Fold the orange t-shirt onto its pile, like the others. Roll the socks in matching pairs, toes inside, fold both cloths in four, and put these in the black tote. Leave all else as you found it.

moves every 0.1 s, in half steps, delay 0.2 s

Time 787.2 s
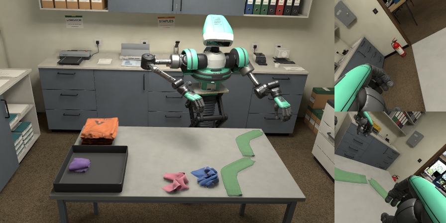C526 R559695661529593477573463443020t515529624i521565625m504565625r487565622l472568610e471642745 L684698645506599484466517592042t515481625i521425625m504425625r487425622l472423609e686693750

B506520500
B504511500
hold
hold
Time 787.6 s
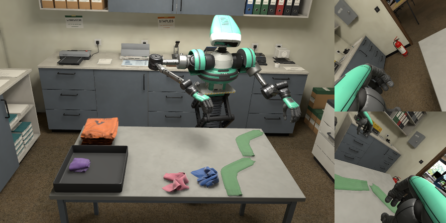C526 R568695660529593477573463443020t515529624i521565625m504565625r487565622l472568610e479642745 L694698644506599484466517592042t515481625i521425625m504425625r487425622l472423609e695693749

hold
hold
hold
hold
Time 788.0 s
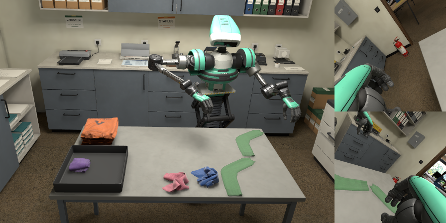C526 R567695660529593477573463443020t515529624i521565625m504565625r487565622l472568610e480642744 L693698644507598484466517592042t515481625i521425625m504425625r487425622l472423609e695693749

hold
hold
hold
R500508500e502506499 L500508500e494512499
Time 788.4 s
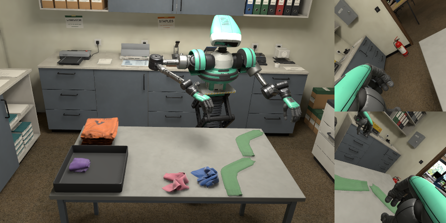C526 R568695660529593477573463443020t515529624i521565625m504565625r487565622l472568610e480642744 L694698644507598484466517592042t515481625i521425625m504425625r487425622l472423609e696693749

R502524499e501516497 L502526499e491532496
R502540499e502528496 L500544500e490550495
R500552500e501534494 L500552500e490558495
R500552500e501534494 L499552498e491558496
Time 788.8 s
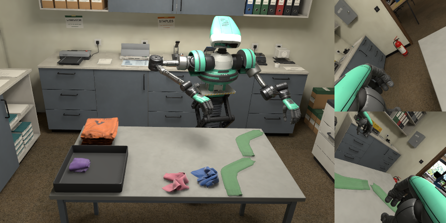C526 R568700660529593477573463442020t515529624i521565625m504565625r487565622l472568610e480645744 L693703644507599484466517592042t515481625i521425625m504425625r487425622l472423609e694699749

R500544500e501530494 L500544500500500500500e494552494
R500536500e502528496 L501538502e498548492
R500538500e502528496 L503536501e498548492
R501538502e502530496 L500538500e496550490
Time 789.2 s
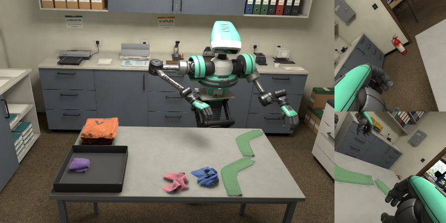C526 R568710660529593477573463442020t515529624i521565625m504565625r487565622l472568610e481651743 L693713644506599484466517592042t515481625i521425625m504425625r487425622l472423609e693708748

R501536502e502530499 L500536500e496552490
R500534500e503530501 L500532500e495552489
R500524500e502526503 L500522500e495548484
Re501516506 L499508503e494532487
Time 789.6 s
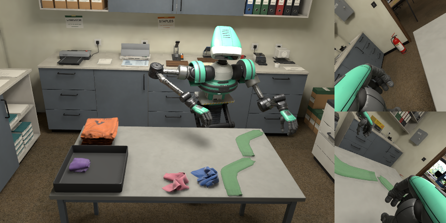C526 R568718660529593477573463443020t515529624i521565625m504565625r487565622l472568610e481657743 L694721644506599484466517592042t515481625i521425625m504425625r487425622l472423609e692719747

L499496503
R499496503
hold
hold
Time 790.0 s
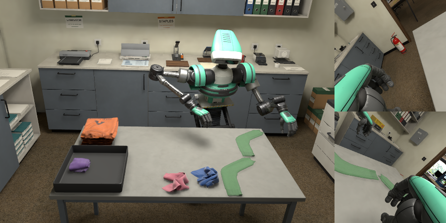C526 R568720660529593477573463443020t515529624i521565625m504565625r487565622l472568610e482661743 L693722644506598484466517592042t515481625i521425625m504425625r487425622l472423609e691726744

hold
B505500500
B513500499
B521500498
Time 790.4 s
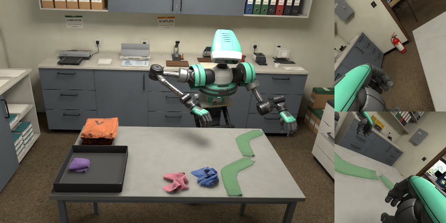C526 R568720660529593477573463443020t515529624i521565625m504565625r487565622l472568610e482660743 L693723644506599484466517592042t515481625i521425625m504425625r487425622l472423609e691726745

B524499498
B521499499
B512500500
hold
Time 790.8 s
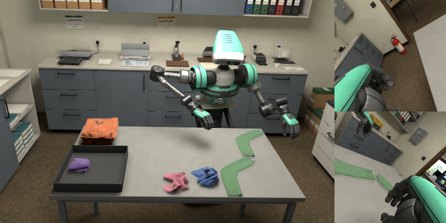C526 R570720651529593477573463442020t515529624i521565625m504565625r487565622l472568610e483660737 L695723635506599484466517593042t515481625i521425625m504425625r487425622l472423609e693726737

hold
hold
hold
hold
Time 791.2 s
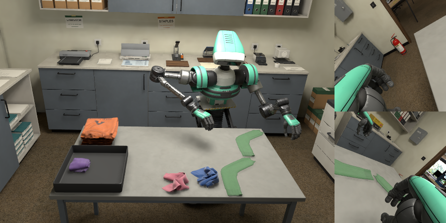C526 R570719651529593477573463442020t515529624i521565625m504565625r487565622l472568610e484661734 L695722634506598484466517592042t515481625i521425625m504425625r487425622l472423609e693726734

hold
hold
hold
hold
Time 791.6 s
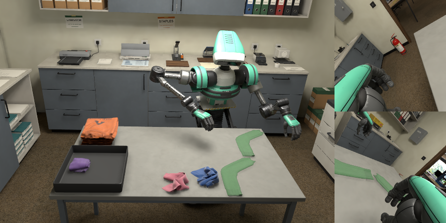C526 R570720650529593477573463442020t515529624i521565625m504565625r487565622l472568610e484661734 L695723633506599484466517593042t515481625i521425625m504425625r487425622l472423609e693726734

R500500496t500498500i500501500m500501500r500501500l500501500 L497500499
R503500477503506501500 L488500496500508500500
R504500457506512501500t500497500i500503500m500503500r500503500l500503500 L474500492503516501500l500499500
R507502435508518502500 L461500486504522500500
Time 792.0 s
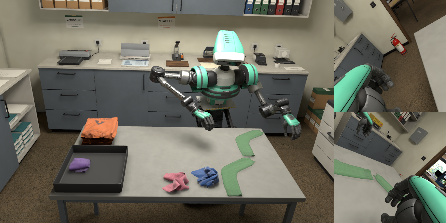C526 R570720649529593477572463442022t515528624i521565625m504565625r487565622l472568610e484661733 L695723633506599484467517593042t515481625i521425625m504425625r487425622l472423609e693726734

R510500417509524504500t500497500i500503500m500503500r500503500l500503500 L449500482504528500500
R511502411512528504500t500497500i500503500m500503500r500503500l500503500 L445500482503532501500
R512502413510528505500t500497500r500503500 L445500482504534502500t500501500r500499500
R514502419509526504500t500496500i500503500m500503500r500504500l501503500 L447500483506532501500
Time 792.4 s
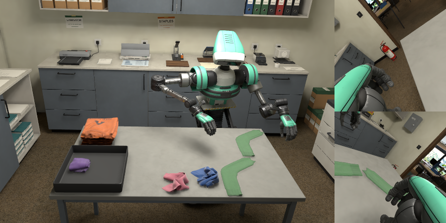C526 R572721632523595480562470428029t515525624i521569625m504569625r487569622l472572610e487679720 L684723630503599486487514598042t515481625i521425625m504425625r487425622l472422609e691724731

R517500424509526504500i500503500m500503500 L447500483506532501500i500499500m500499500
R518502430510526505500t500496500i500504500m500504500r500504500l500504500 L447502483504532502500
R519504435510526505500r500502500 L447500483503532501500
R519504439509524504500t500497500i500503500m500503500r500503500l500503500 L447500483504532500500e496478479
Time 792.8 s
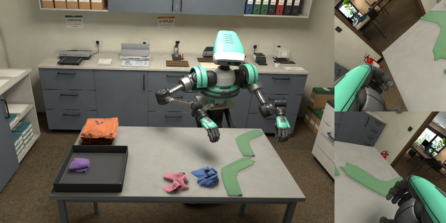C526 R575721616517597485548478415037t515521624i521573625m504573625r487574622l473575610e499695706 L672723626499599490511510599043t514482624i521424625m504424625r487424622l472422609e689721726

R521504443508522502500t500497500l500503500 L446502484504532500500e504472476
R520506445508520502500i500502500m500502500r500503500 L448502485503532498500e500472477
R522506449508520502500t500497500i500502500m500502500l500502500 L448504485503532498500e494472475
R525506449508520502500i500502500m500502500r500502500l500502500 L446502484502532499500e496468474
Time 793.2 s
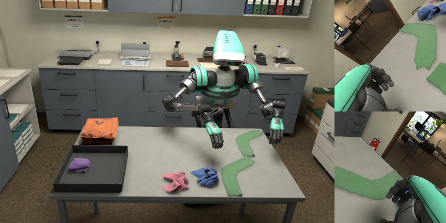C526 R578723603513599490532486406043t515518624i521576625m504576625r487577622l472579610e512700695 L661724623499600494535506594043t514482624i521424625m504424625r487424622l472422609e688716720

R527508453508520502500t500498500i500503500m500503500r500502500l500502500 L446504484502532499500e496464474
R529508456508520502500t500498500r500502500l500502500 L448506485504532500500e492462472
R530508461507520500500t500498500i500502500m500502500r500502500l500502500 L448506485504530500500e485462472
R532510464507518500500t501498500i500502500m500502500r500502500l500502500 L449506486503530498500e473466472
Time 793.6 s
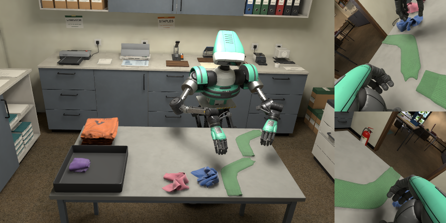C526 R583724594511599494520492402048t515516624i521578625m504579625r487579622l472581610e522700688 L651725620499600496554504584043t514482624i521424625m504424625r487424622l472422609e687710716

R530508468507518500500t501498500i500502500r500502500l500502500 L451504485503530498500e464468473
R524508478507516500500 L460506489502524499500e468474478
R518506487506510501500 L472504493502518499500
R510500494501506502500 L486500497
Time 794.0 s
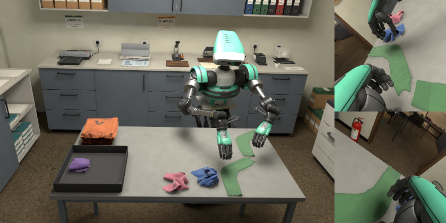C526 R590727586511599500505499400053t515513624i521581625m504581625r487581622l472584610e537697680 L639727617500600500572500569043t514482624i521424625m504424625r487424622l472422609e680701709

L496500500
hold
hold
hold
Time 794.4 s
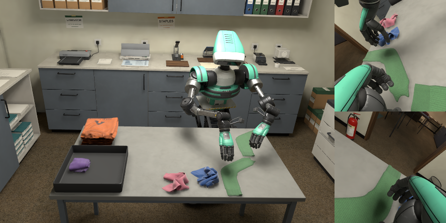C526 R591727585510599500502500400053t515513624i521581625m504581625r487581622l472584610e540696680 L638727616500600500575500566043t514482624i521424625m504424625r487424622l472422609e678699708

hold
hold
R497498499
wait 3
R502510492 L491510494
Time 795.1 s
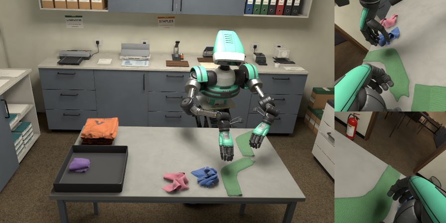C526 R591727585510599500502500400053t515513624i521581625m504581625r487581622l472584610e539696680 L638727616500600500575500566043t514482624i521424625m504424625r487424622l472422609e678699708

R504522483 L483524484500498500500
R506534475 L474536476500496500500
R506538471 L469542472498494501500
R504538472 L469542472e469480488
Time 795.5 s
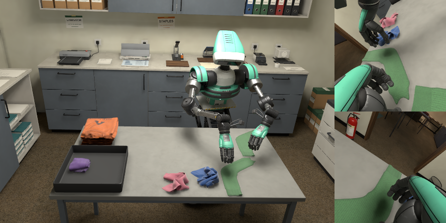C526 R591730583510599500502500400053t515513624i521581625m504581625r487581622l472584610e541696679 L635730614500600501574500567043t514482624i521424625m504424625r487424622l472422609e676699707

R504536476499500503500 L473538475500496500500e471472487
R505534481 L480532479499494498500e472476489
R504530483 L483532484497494499500e475484494
R502524487 L488526488498494501500e482490497
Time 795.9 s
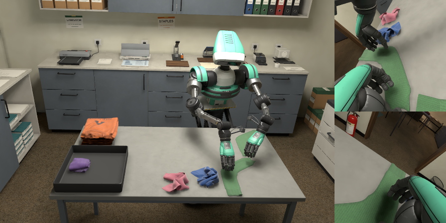C526 R592738577509600501502501400053t515513624i521581625m504581625r487581622l472584610e549695678 L629739609500600501572500570043t514482624i521424625m504424625r487424622l472422609e669695704

R501522494 L492522495e487496498
R499520498 L496520498500498500500e491500501
R500516500 L499516498e496500500
R501516502 L500516500e497498502
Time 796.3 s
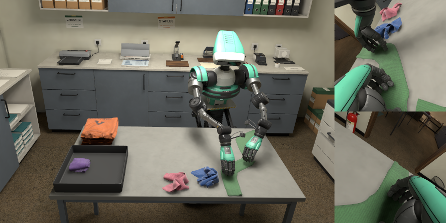C526 R592744574509600500502500400053t515513624i521581625m504581625r487581622l472584610e554695677 L627745607500600500569500572043t514482624i521424625m504424625r487424622l472422609e664692703

R501512502 L500512500e497498502
R500508500 L500506500
L501504502
R498506501 Lt501501500
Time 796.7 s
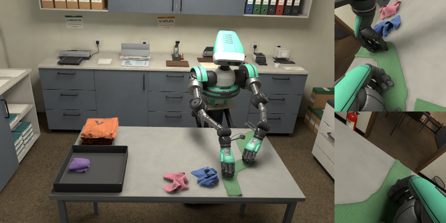C526 R592746574509600500502500400053t515513624i521581625m504581625r487581622l472584610e555695678 L627748606500600500569500572043t514482624i521424625m504424625r487424622l472422609e663692703

hold
Rm500501501
hold
Rt500502500i500497500m500498501r500497500l500499500 Lt501498500i500502500m500502500r500502500l500502500
R500506504t500507500m500499500r500494500l500494500 Lt501495499m500501500r500505500l500505500
R502506511t501516499i500492500m500497500 Lt501486498i500507500m500503500
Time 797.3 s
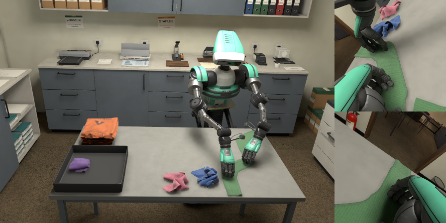C526 R592746574509600499502499400053t515513624i521581625m504581625r487581622l472584610e555695678 L627748607500600500569501572044t515482624i521424625m504424625r487424622l472422609e663692703

R503506512t501526495i500488498m500493499r500496500l500495499 Lt502476494i500512498m500506499
R503504512t502530492i499484497m500490499r500496500l500496500 Lt502472491i500516496m500509498r500503500l500502500e506494499
R503504512t502523493i499486497m500489499r500494500l500494500 Lt502478492i500515496m500509498r500505500l500505500
R503504512t501511496i500490498m500491499r500492500l500493500 L502502499t501488496i499510498m500507499r500506500l500506500
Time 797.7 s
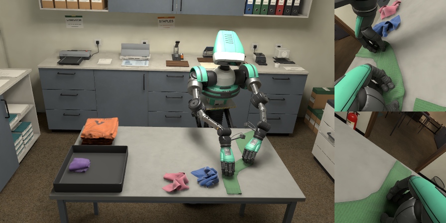C526 R593747576509600500502499400018t517538620i521567624m504574624r487575622l472576609e553698678 L627748607500600500569501572011t517459619i521435623m504431624r487429622l472427609e663691703

R503502512t500501501i500495500m500493500r500492500l500492500 Lt500496500m500505500r500506500l500506500
R501502513t499497502i500497500r500494500l500493500 Lt500500501m500504500r500505500l501505500
R503502512t499497502i500498500r500495500l501495500 Lt500500501m500503500r500505500l501505500e504496500
R503502512t499500501i500497500m500497500r500496500l501496500 Lt500500501i500504499m500503500r500504500l500504500
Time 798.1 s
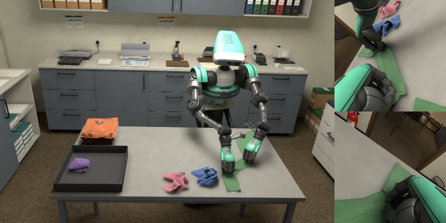C526 R594747579509600500502500400002t517545619i520560623m504565623r487565622l472567609e550700679 L627748606500600500569501572000t517451617i520442623m504438623r487436622l472434609e663691703

R503502512t500502500i500497500r500497500l500497500 Ll500503500
R503502512t500506498i500495499m500496500r500497500l500497500 L498502501t501495499i500507499m500503500r500502500l500502500
R503502512t501513494i500491497m500494499r500497500l500497500 Lt501490496i500510497m500504499r500502500l500502500e503496501
R503502512t501514494i500490497 Lt502489495i500511496m500504499r500503500l500502500
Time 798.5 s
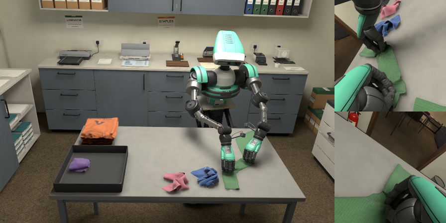C526 R595747581509600500502500400001t517544620i521559624m504562623r487561622l472563609e547701680 L627748606500600500569501572000t516451618i520442623m504441623r487440622l473439609e664690703

R504502510t501515493i500489496m501495499r500498500l500498500 Lt502489495i500512496m500504499l500503500
R502502508t502515493i499487496m501496499r500498500l500498500 Lt502489495r500502500
R501502506m500496499r500498500l500498500 Lm500503500r500502499l500502500
Rm500495499r500498500l500498500 Lt502490496r500502500l500502500
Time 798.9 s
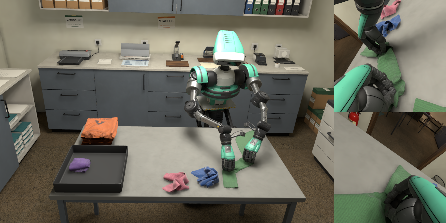C526 R595747583509600500502500400000t517547619i521559624m504558623r487558621l472560609e546702681 L627748606500600499569501572000t516449618i521443624m504444622r487443622l472441609e664690703

Rt501514494r500498500l500498500 Lt502492497r500502500
Rt502515493i500486495l500498500 Lt502490495i499513496m501503499r500502500l500502500
Rt502517492i499485494m500495498r500499500 Lt503487494i499514495m501504499
Rt502517491m500494498r500499500l500498500 Lt503486493i499515495e502494499
Rt502518491r500499500 Li499515494m500505498r500501500l500501500
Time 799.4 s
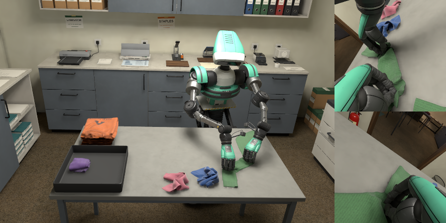C526 R595747584509600500502500400000t517547620i521558625m504556624r487555621l472557609e546703681 L627748606499600499569501572000t516449619i521443625m505445623r487446622l472444609e664690703

Ri500484494r500499500 Lt503485492i498515494r500502500l500501500
Lm500505498l500502500
Rr500499500
Rt502518491i499484494m501495498l500499500 Li499515494
Lt503484492m500505498
Rr500499500
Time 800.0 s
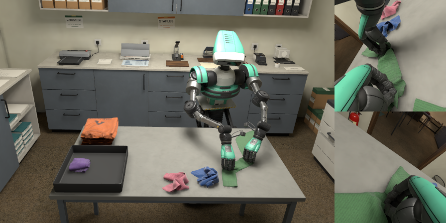C526 R595747584509600500502500400000t517548621i521558625m504555624r487553621l472555609e546702681 L627748606499600499569501572000t515449619i522444625m504446624r487448622l472447609e664689703

Ri499483494m500495498 Li498516494r500501500
Rt502519490 Lt503484491i498516493
Ri498483493m500494498 Lm501506497l500501500
R500500500r500499500l500499500 L502502499t504483491i500517493r500501500
R500494500t502520490 L502496499
R499486498i499483493 L502488499
